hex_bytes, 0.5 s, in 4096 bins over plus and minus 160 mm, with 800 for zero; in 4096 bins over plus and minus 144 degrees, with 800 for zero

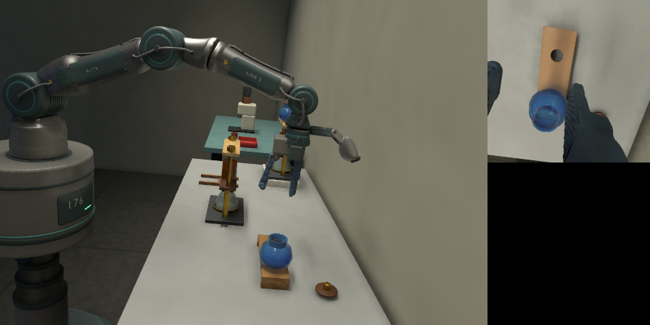R 160 348 937, -1 100 0, 99 1 -13, 65. Base. Camera 557, 3 29 96, 100 -10 0

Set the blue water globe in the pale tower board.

3D68B4A5880080080046C800800800
